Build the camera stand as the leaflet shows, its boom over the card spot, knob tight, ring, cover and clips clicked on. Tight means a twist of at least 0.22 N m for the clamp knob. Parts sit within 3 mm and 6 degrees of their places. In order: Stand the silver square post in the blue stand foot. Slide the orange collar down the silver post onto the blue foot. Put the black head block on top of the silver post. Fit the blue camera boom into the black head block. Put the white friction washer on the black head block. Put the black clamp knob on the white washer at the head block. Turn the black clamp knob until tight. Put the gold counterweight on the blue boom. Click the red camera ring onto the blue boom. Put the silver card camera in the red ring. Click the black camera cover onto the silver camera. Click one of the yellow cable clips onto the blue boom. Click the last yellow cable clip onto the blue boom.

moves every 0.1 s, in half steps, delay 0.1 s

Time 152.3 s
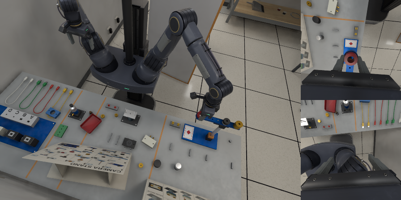C558 R419665438500600500405500530110e387620508 L581688345499600500529500596040e543599406

hold
hold
L502500504
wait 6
L500500500500500500516
hold
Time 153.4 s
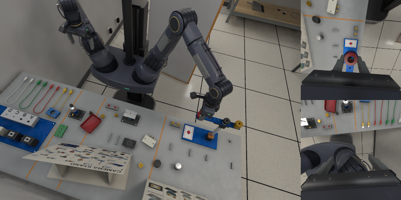C558 R419665438500600500405500530110e387620508 L581688345500600500529500596040e543599407

hold
hold
hold
hold
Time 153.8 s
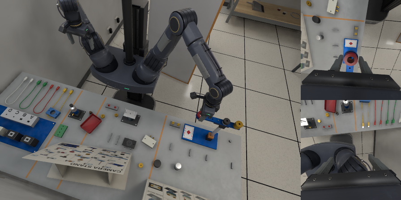C558 R419665438500600500405500530110e387620508 L581688345500600500529500596056e543599406

hold
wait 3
L501480502
L499462498
L492452477500492500500
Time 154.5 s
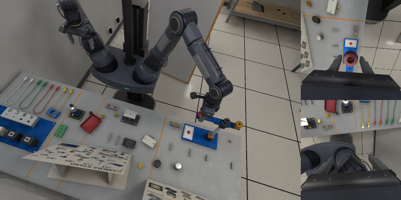C558 R419665438500600500405500530110e387620508 L581687345500600500529500596056e543599407

L486454456500484500500e478504468
L478460438500474500500
L475468430500466500500
L473484431500460500500
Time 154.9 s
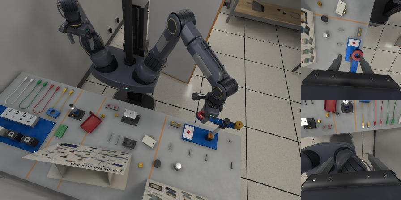C558 R419665438500600500405500530110e387620508 L579677337500600500518500598056e540600402

L474498435500460500500
L474510439500460500500
L476520445498460501500
L477530451498460501500
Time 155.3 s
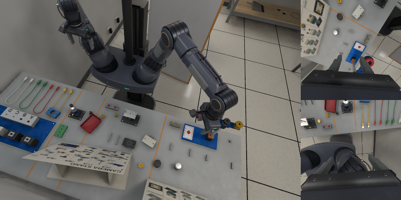C558 R419665438500600500405500530110e387620508 L572677322500600501486499599056e533606387

L478536455500460500500e474530450
L478542459500460500500e473530453
L480544463500460500500e477530457
L484548468499460498500e482530464
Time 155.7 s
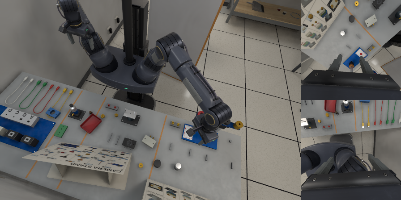C558 R419665438500600500405500530110e387619508 L568684313500600500461499592056e529611379

L485550470499460498500e482530464
L484552472498460501500e483532466
L485552476498462501500
L486556478500460500500
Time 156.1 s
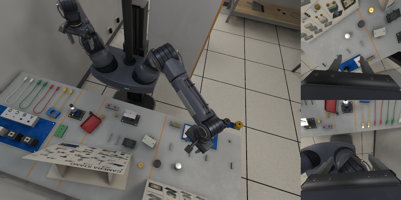C558 R419665438500600500405500530110e387620508 L564696305500600500433500575056e524619369

L489554479500460500500
L490554481498460501500
L488556481498460501500
L488556481500460500500
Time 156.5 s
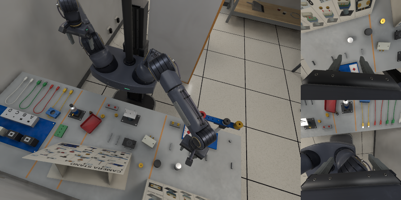C558 R419665437500600500405500530110e387620508 L562708301500600500415500552056e522626363

L490556481500460500500
L490556482499462498500e484542472
L490554482499462498500e485542474
L492550482500464500500e490542476
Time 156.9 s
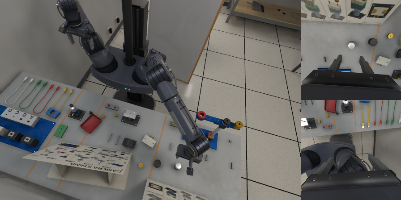C558 R419665438500600500405500530110e387620508 L560720296500600500403500526056e519635357

L495544483498468501500e498538479
L497534488498476501500e498530486
L496518491498486501500
L498506496500492500500
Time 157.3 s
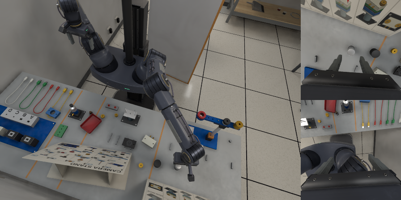C558 R419665438500600500405500530110e387620508 L558728293500600500400500506056e519641354

L500502500
hold
hold
hold
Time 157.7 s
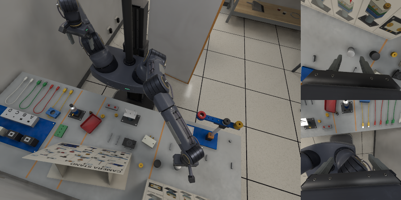C558 R419665438500600500405500530110e387620508 L558729292500600500400500503056e519642354

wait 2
L501488513
L500476526
L501460543
L501452552
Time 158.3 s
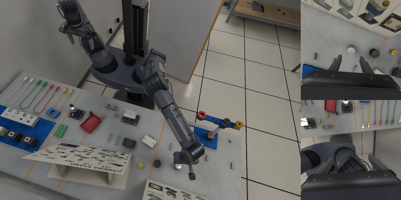C558 R419665438500600500405500530110e387620508 L558726296500600500400500503056e518639355

L502452551
L500458546
L500468535
L501480523
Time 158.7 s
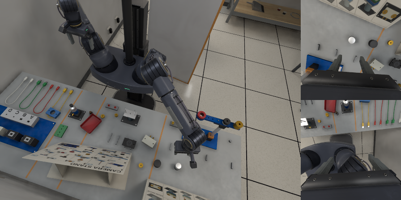C558 R419665438500600500405500530110e387620508 L559716306500600500400500503056e516626364

L501490513
hold
hold
hold
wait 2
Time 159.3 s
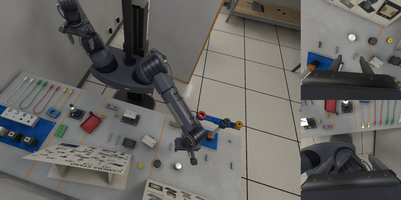C558 R419665438500600500405500530110e387620508 L559715307500600500400500503056e516625365

hold
L501508491
L499520478
L500536465e503540471
L498544455e504552463
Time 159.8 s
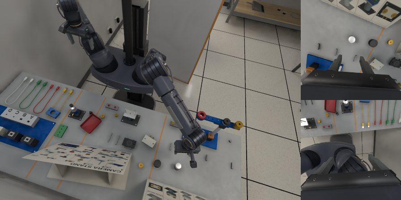C558 R419665438500600500405500530110e387620508 L559719303500600500400500503056e516630361

L498544455498502501500e507552466
L498538460
L499528472
L498518481
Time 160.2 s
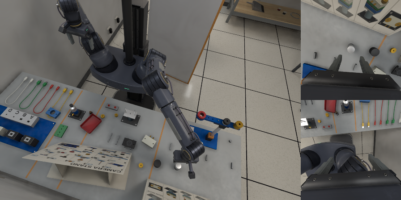C558 R419665438500600500405500530110e387620508 L558728295500600500400500504056e518640355

hold
L499502498
hold
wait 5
L501512502
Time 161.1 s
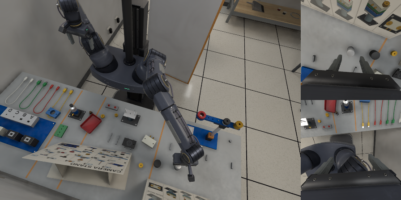C558 R419665438500600500405500530110e387620508 L558729293500600500400500504056e518641354

L501528502
L501540502
L501540502
L501538502
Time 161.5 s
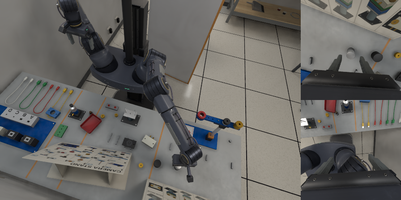C558 R419665438500600500405500530110e387620508 L558735293500600500400500504056e519644353

L500532500
L501524502
L501516502
L499508503500498500500
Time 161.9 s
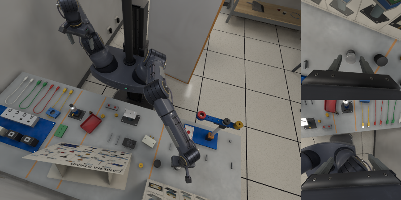C558 R419665438500600500405500530110e387620508 L558742293500600500400500504056e519647351

hold
hold
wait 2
L500498500500500500460
L501498502500500500460
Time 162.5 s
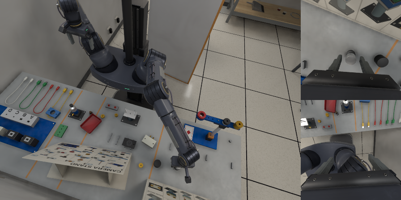C558 R419665438500600500405500530110e387620508 L558743293500600500400500503056e519648351

L501500502500500500460
hold
L501498502500500500460
L501498502500500500465
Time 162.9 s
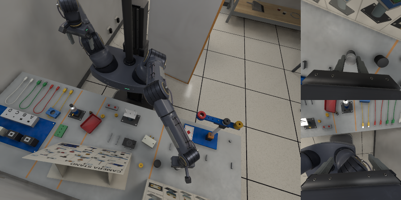C558 R419665438500600500405500530110e387620508 L558743293500600500400500503030e520648351

hold
hold
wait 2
L499480503500500500506
L499460503
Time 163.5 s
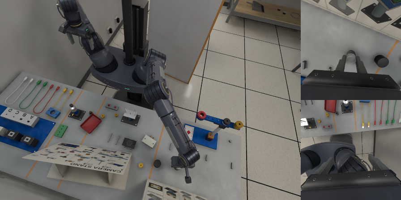C558 R419665437500600500405500530110e387620508 L558742293500600500400500503030e520648351

L502438504498498501500e490470513
L504424509500494500500e490462517
L508408518500484500500e491448525
L513400531500472500506e492442532
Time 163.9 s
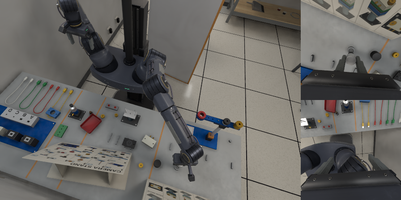C558 R419665438500600500405500530110e387620508 L559729294500600500400500500030e518642354

L517402539500464500500
L516410543502462499500
L519416544502460499500
L520420546500460500500
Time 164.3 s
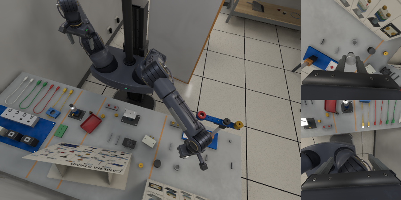C558 R419665438500600500405500530110e387620508 L562710302500600500403500475031e517630361

L520422548500460500500
L520428548502462499500
L522430551502460499500e494468531
L524432555501460502500e492468532
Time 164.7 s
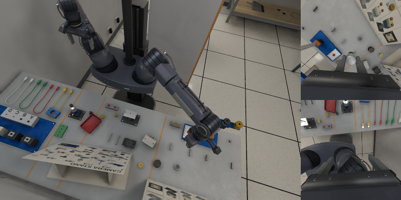C558 R419665438500600500405500530110e387620508 L566694311501600500415501448031e516620369

L523434558500460500500
L526436561500460500500
L527442563500462500500
L530446565501462502500
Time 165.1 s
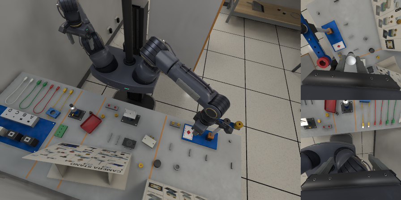C558 R419665438500600500405500530110e387619508 L572679325500600499436500423031e515611378

L530452570503460501500
L530458570502460499500e497482528
L529464568500464500500e495486524
L526470561500470500500
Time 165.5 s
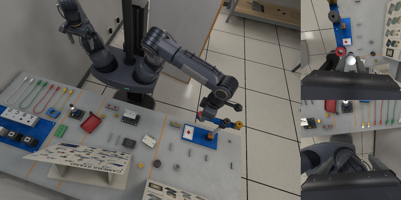C558 R419665438500600500405500530110e387620508 L578670339500600500459500409031e515607385

L520480546502478499500
L515488530502484499500
L507494517
hold
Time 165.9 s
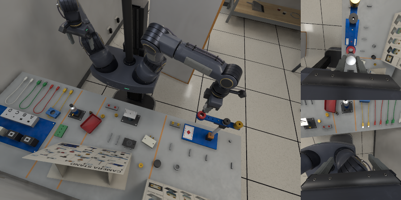C558 R419665438500600500405500530110e387620508 L581668345500600500471501404031e515606386

L501498502500500500500
hold
hold
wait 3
L500516500
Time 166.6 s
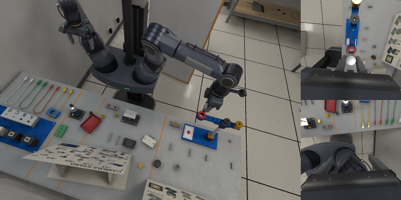C558 R419665438500600500405500530110e387620508 L581668346500600501471501404031e515606387

L499530498499500503500
L499534498
L500530500501500502500
L500522500
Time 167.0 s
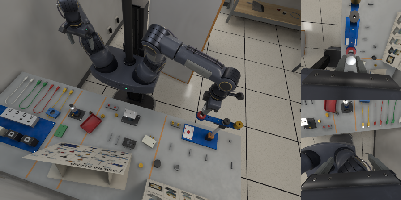C558 R419665438500600500405500530110e387620508 L581674345499600501471500404031e516607385

L500518500
L501516502
L501518502
L501524502
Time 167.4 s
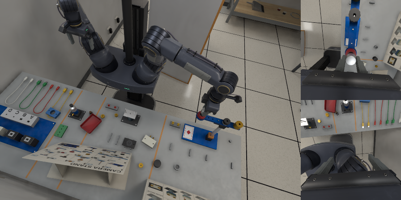C558 R419665438500600500405500530110e387620508 L581678345499600501471500404031e516607384

L500528500
L500526500
L499518503e498506490
L499510503
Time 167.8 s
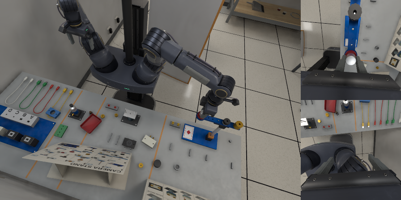C558 R419665438500600500405500530110e387620508 L581683345499600501471500404031e516608383

L501502502
hold
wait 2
L501500502498500501515
hold
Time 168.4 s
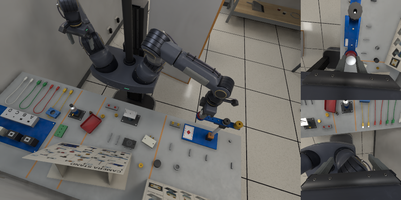C558 R419665438500600500405500530110e387619508 L581684345499600501471500404031e516609382

hold
hold
hold
hold
